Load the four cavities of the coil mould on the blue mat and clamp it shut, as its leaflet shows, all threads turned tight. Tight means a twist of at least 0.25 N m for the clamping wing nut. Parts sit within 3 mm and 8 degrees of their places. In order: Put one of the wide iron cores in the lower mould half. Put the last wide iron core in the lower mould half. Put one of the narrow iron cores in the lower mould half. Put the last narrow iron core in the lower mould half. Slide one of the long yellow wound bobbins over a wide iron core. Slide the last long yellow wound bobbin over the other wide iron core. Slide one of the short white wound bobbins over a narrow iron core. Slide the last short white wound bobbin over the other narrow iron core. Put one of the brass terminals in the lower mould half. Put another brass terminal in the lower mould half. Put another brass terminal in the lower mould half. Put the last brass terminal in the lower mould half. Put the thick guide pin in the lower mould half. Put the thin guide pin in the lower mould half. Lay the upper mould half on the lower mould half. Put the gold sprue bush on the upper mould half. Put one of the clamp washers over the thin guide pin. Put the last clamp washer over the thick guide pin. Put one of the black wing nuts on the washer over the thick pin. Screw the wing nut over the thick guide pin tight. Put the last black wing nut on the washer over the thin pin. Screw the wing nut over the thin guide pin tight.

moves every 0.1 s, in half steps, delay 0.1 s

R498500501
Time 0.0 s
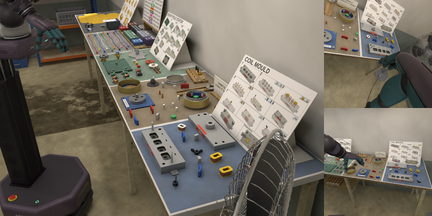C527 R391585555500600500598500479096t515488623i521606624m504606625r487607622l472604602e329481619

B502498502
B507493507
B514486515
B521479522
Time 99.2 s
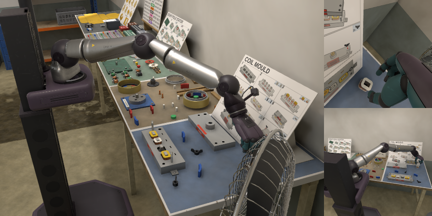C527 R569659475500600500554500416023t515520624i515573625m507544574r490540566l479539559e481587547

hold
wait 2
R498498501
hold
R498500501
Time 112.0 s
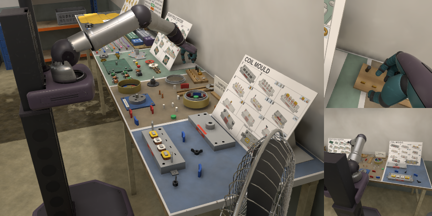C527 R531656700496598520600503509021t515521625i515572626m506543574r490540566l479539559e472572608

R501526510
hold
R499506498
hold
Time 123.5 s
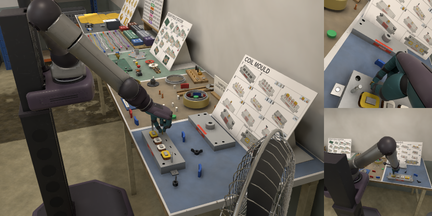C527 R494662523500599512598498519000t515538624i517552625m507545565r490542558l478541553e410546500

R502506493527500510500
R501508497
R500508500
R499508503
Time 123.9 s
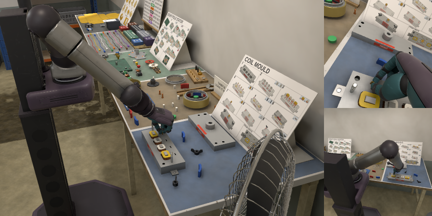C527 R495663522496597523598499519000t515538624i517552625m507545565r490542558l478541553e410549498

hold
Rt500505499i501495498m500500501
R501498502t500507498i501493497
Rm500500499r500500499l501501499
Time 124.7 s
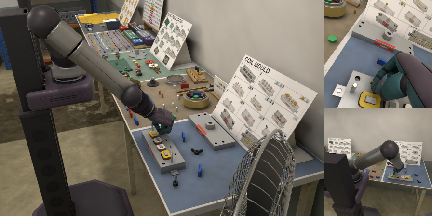C527 R495663522496597523598499519000t515539624i517552625m507545564r490543557l479542552e410549498

Rt500504499i501496499
Rt500501500i500499500r500499500
Rt500498500i500501500
Rt500495500i500503499
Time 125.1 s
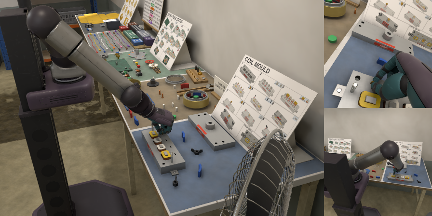C527 R495663522496597523598499519000t515539624i516553625m507545564r490543557l479542552e410550498

Ri500503499
hold
hold
Rt500498500
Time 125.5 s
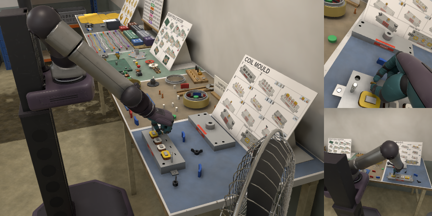C527 R495663522496597523598499519000t515535624i517556624m507545564r490542557l479542552e410550498

R499498503
R499492503t500498500
R499482503t500498501
R499466503t500500501i499502501m500500502r500500502l500499501
R501454510i499503501r500500504
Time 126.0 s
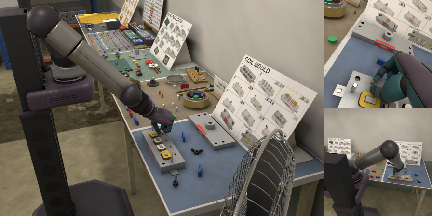C527 R495662522496597523598499519002t515533624i516556624m507545564r490542557l479542552e410549498

R505448528m500499507r500499503l500498505
R510452554500502500500i500502500m500500505r500497504l500499504
R518466587m500501504r500498504
R524482617m500500502l500500502
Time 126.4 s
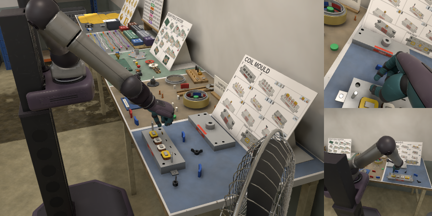C527 R496654527496597523598499519003t515534624i516560625m507544570r490540562l478540556e410541504

R528494641500502500500m500500502r500500502
R530498655r500500502l500500502
R532498660498504501500m499500502
R533498662l501500501
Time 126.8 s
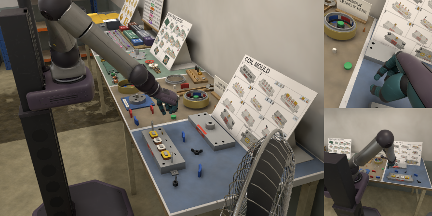C527 R500653546496597523598499518003t515534624i516560625m507544572r490540564l478540558e419538510

R533498662r500501501
R531498663500502500500m500499501
R531498661l500499501
R531498661498504501500
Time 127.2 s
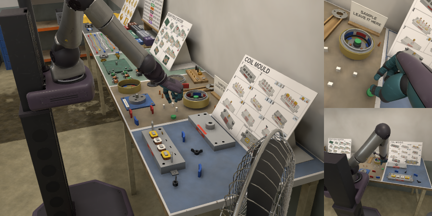C527 R506653572496597522599500516003t515534624i516560625m506544573r490540566l479540559e436534524

R532498660e577486643
R533498662e565490651
R533498662500502500500e551496654
R531498663499502498500e536498665
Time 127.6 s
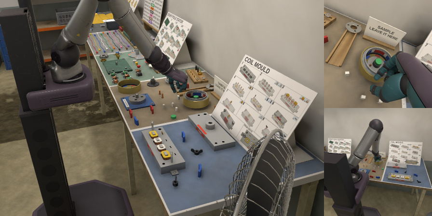C527 R513653602496597522599501514003t515534625i516560625m506543574r490540566l478539560e452531552

R531498663500504500500e521500675
R529498657e503504679
R528496641498502501500e493510661
R524496623497502499500e482514644
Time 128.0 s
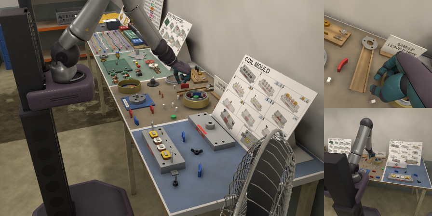C527 R518653625495597522599502513003t515534624i516560625m506543574r490540566l478539560e455531574

R522494619e491524609
R524496631e517538573
R530498646500502500500e539554546
R530498655
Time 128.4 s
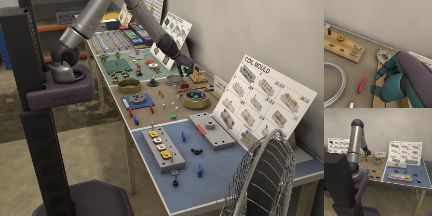C527 R524653648496598521599501512003t515534624i516560625m506543574r490540566l478539560e456536595

R532500658500504500500
R530498659500504500500
R529500651500504500500
R525504633
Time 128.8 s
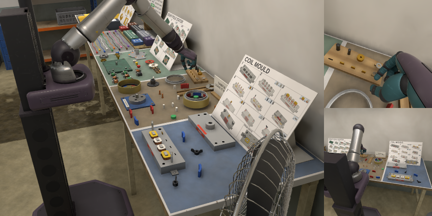C527 R529653671496598520599502510003t515534624i516560625m506543574r490540566l478539560e462546601

R522512607500502500500
R515524573
R509530544
R503530520
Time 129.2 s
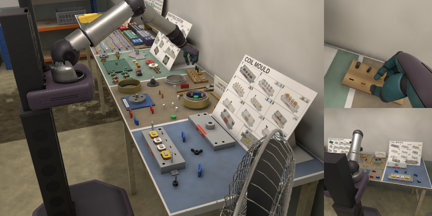C527 R533655691496598520600503509003t515534624i516560625m506543574r490540566l478539560e466560610

R502522506
R500512500
hold
hold
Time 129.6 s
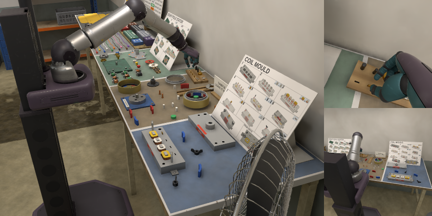C527 R534659694496598520600502509003t515534624i516560625m506543574r490540566l478539560e467565613

hold
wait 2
R498496494
hold
hold
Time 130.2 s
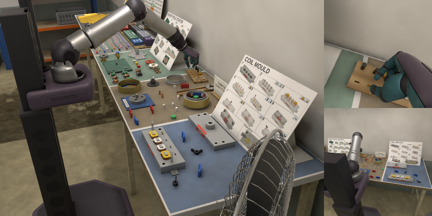C527 R534659693496598520600502509003t515534624i516560625m506543574r490540566l478539560e466564613

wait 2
R499506496
R499514496
R499528496e500518513
R497538499e498522518
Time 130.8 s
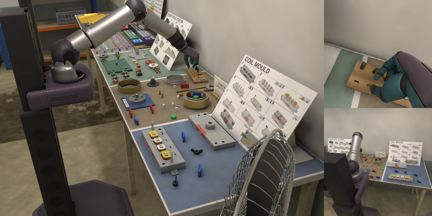C527 R534660693496598520600502509003t515534624i516560625m506543574r490540566l478539560e467565613

R497538499
R497530499
R499516498
hold
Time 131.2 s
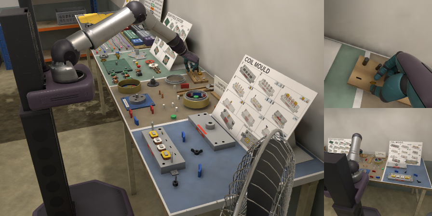C527 R534667693496598520600502509003t515534624i516560625m506543574r490540566l478539560e466568615

hold
Rt500499500
hold
hold
Ri499500500
hold
R499500496
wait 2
Rt500505500i501496500
hold
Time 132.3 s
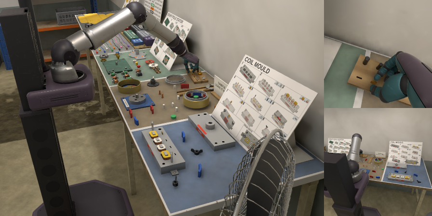C527 R534667693496598520600502509003t515533624i516560625m506543574r490540566l478539560e466568615

Rt500506500i501495500
Rt499505500i500495500
Rt500505500i500494500
Rt500504500i501493499
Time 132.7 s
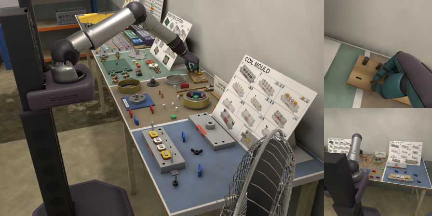C527 R534667693496598520600502509000t515540625i516556627m506543574r490540566l478539560e466568615

Rt501506498i501493497r500500499l501500499
Rt501510496i502489495m500500497r500500497l501501498
Rt501514494i502486494l501500497
Rt501513495m500500497r500500497l501500497
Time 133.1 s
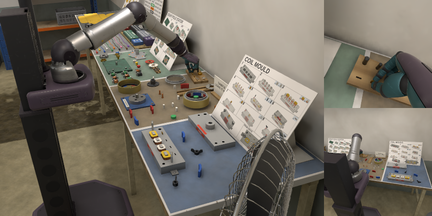C527 R534667693496598520600502509000t515542624i516555625m506543572r490540564l479539558e466568615

R497498499i502487495m500500497r500500497l501500497
R497496499m500500497r500500497
R497492499m500500497r500500497l500500498
R497486499t501510496i502489496m500500497r500500497l500500498
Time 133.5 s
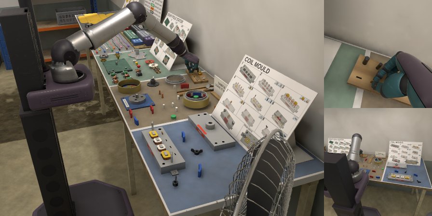C527 R534667693496598520600502509000t515542624i516555626m506543569r490540561l480539555e466568615

R499484498t501506498i501493498m500500497l500500498
R499484496t501505498i501494498m500500497r500501498l500501499
R499488496m500501498
Rm500501500r499502500l500501500
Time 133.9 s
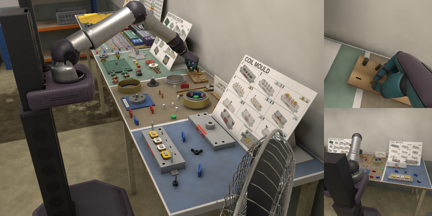C527 R534665693496598520600502509000t515541624i516555626m506544565r491541558l479540553e466567615

hold
hold
R499488498
R499476498
R497452492
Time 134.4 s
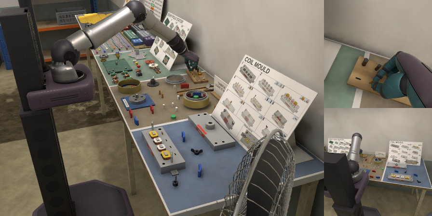C527 R534664693496598520600502509000t515541624i516555626m506545566r490542558l479541553e466566614

R496434482
R492428458499498498500
R487434432497498499500
R480454399497496499500
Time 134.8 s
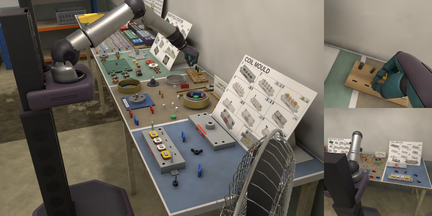C527 R533656691496598520600502509000t515541624i516555626m506545566r490542558l479541553e465560611

R474474369495496498500e473412435
R471488349495494498500e465412436
R469496339494494496500t501507498i501493498e459416442
R469498337495494498500i501494498e456424446
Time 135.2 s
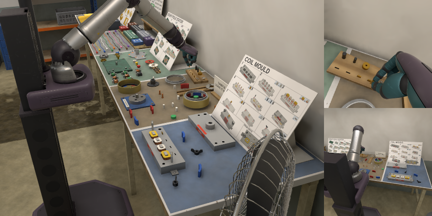C527 R530650673498598518599500511000t515541624i516555626m506545566r490542558l479541553e461546601

R468500335495496498500e453432455
R468500340495496498500e451442464
R467500344495496498500t501506498e467452442
R468500346495496498500e488464405
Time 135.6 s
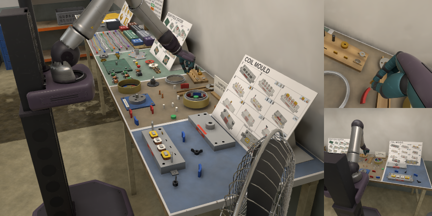C527 R525650646500599515599498514000t515542624i516555626m506545566r490542558l479541553e453534593

R468502342495496498500e501474368
R469500337495494498500e500482354
R467500338495494498500e489486352
R467498338495494498500e479490353
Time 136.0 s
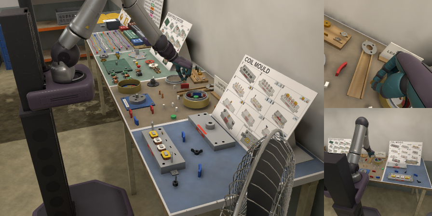C527 R519650621501599512599497517000t515541624i516555626m506545566r490542558l479541553e451528575

R467498338494494496500e467496357
R469498337494494496500e458500360
R469500337494494496500e446506364
R469500337495496498500e437510367
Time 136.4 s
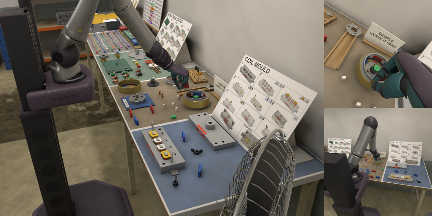C527 R513650591503600509598495520000t515541624i516555626m506545566r490542558l479541553e444527546

R469500337495496498500e426514373
R469498337495496498500e418518380
R467498338495496498500e412522387
R467500338495496498500
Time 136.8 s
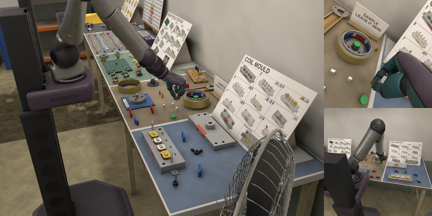C527 R509650568504600506597495523000t515541624i516555626m506545566r490542558l479541553e435529530

R467500338494494496500
R469500339492494496500
R468500340
R468502348493496498500
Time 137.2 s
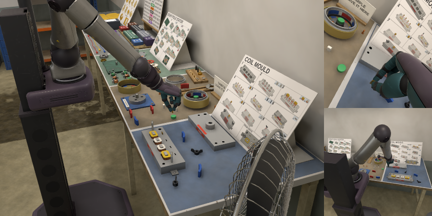C527 R504650542506600503596494526000t515541624i516555626m506545566r490542558l479541553e419534514

R470506360495496498500
R477518385
R483530415497498499500
R489540451
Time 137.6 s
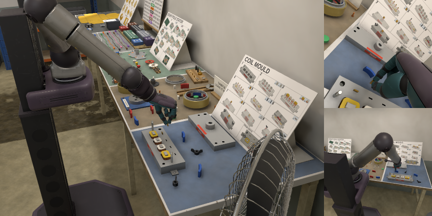C527 R498652516507600500596493528000t515541624i516555626m506545566r490542558l479541553e405542502

R494544477
R498536494
R500528500497500499500
hold
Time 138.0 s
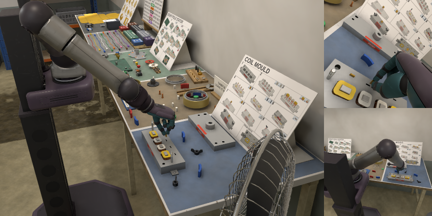C527 R498658512507600500596493529000t515541624i516555626m506545566r490542558l479541553e405547499

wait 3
R498500501
hold
R498500501500502500500
R499500503500504500500
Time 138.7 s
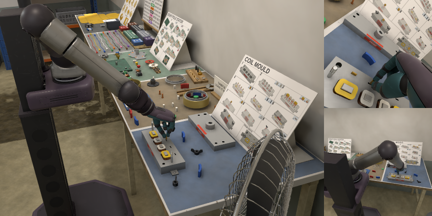C527 R498660512507600499595493529000t515541624i516555626m506545566r490542558l479541553e406548498

R499502503500508500500
R498502505500508500500
R499502503
R499502503
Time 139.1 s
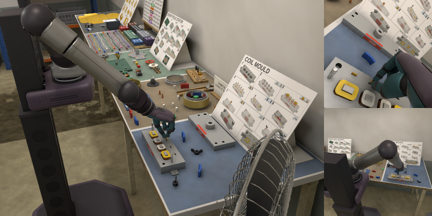C527 R497660512507600499597493525000t515541624i516555626m506545566r490542558l479541553e406547499

R498504501
hold
R499504503502500499500
R499502503504500501500
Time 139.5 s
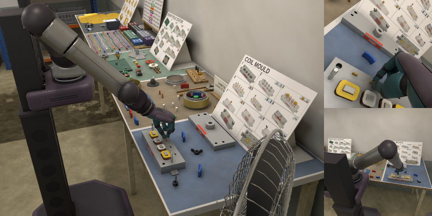C527 R497661512507600499597493525000t515541624i516555626m506545566r490542558l479541553e406548498

R500504500512500504500
R500504494522500507500
R503504490531500510500
R502506489536502513500
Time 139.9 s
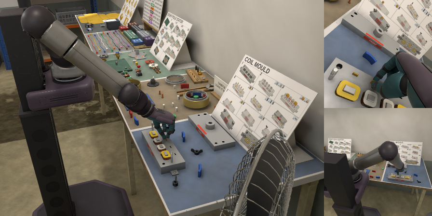C527 R497662512505600506597494524000t515542624i516555626m506545566r490542558l479541553e406551496

R504506492529500511500
R501508496517500507500
R500508500
R498508501
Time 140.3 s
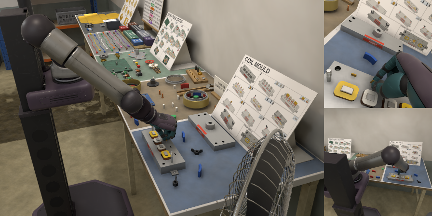C527 R498663511500598521597495523000t515542624i516555626m506545566r490542558l479541553e406555494

Rt502507498
R499498503t502508498i501493498
Rm500500499r500500499l500501499
Ri501492497
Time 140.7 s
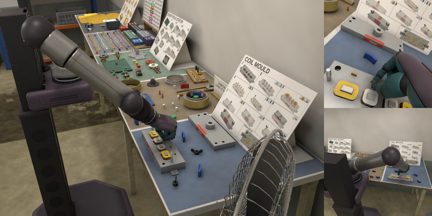C527 R498663511500598522597495523000t515542624i516555626m506545566r490542558l479541553e406556494

hold
hold
hold
R498496501t501506498i501494499
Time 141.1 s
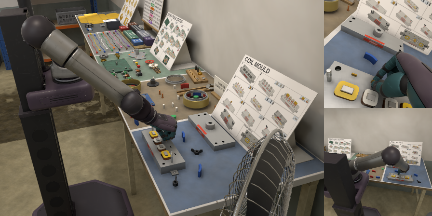C527 R498663511500598522597495523000t515542624i516555626m506545565r490542558l478541552e406556494

R498492501l501500501
R498488501i501494498m500500501r500500501
R499484503
R499486503497500499500
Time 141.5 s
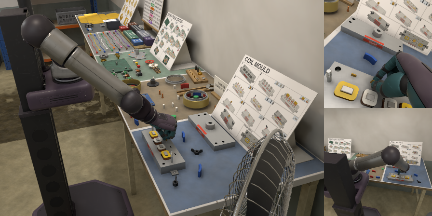C527 R498662511500598522597495523000t515542624i516555626m506545565r490542558l479541553e406555494

R499488503493500498500
R498492505485500494500
R498496507478500493500
R497498510473500490500
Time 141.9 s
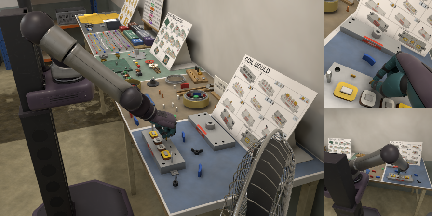C527 R498660511501599517597495523000t515542624i516555626m506545566r490542559l479541553e406553495

R497498510471500489500
R497500510475500490500
R496498508480500492500
hold
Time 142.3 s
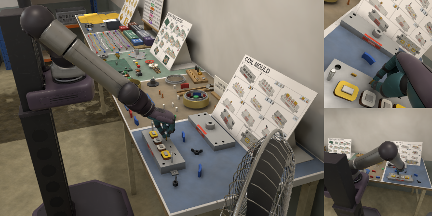C527 R498660512507600502597493524000t515542624i516555626m506545566r490542559l479541553e406549498

hold
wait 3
R499500503
R499500504
hold
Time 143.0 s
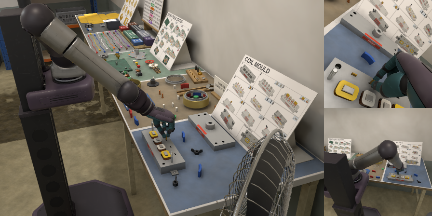C527 R497660512508600499597493524000t515542624i516555626m506545566r490542559l479541553e406548498

hold
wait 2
R498498501502500499500
R497498499503502497500
hold
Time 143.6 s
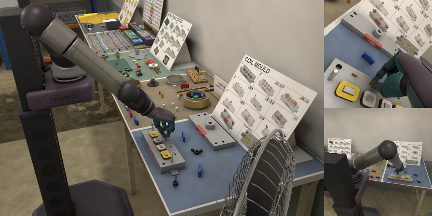C527 R497660512508600500597492524000t515542624i516555626m506545566r490542559l479541553e405548498

R498500501
R499502503
R499504503
R499504503503500501500
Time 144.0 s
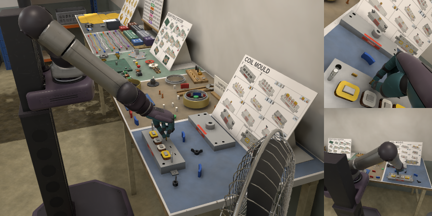C527 R497661512509600500597491523000t515542624i516555626m506545566r490542559l479541553e404549497

R500504500505500502500
R501504497515500506500
R502504493524500509500
R503506490532500512500
